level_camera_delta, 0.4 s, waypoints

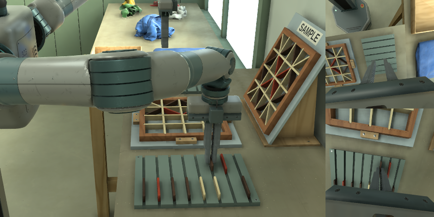R 128 577 912, 0 100 0, 100 0 5, 5. L 9 446 1500, 0 100 0, -4 0 100, 30. Camera 602, 0 43 90, 100 0 0

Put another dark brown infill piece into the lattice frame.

R504469550499485500495 L500500500
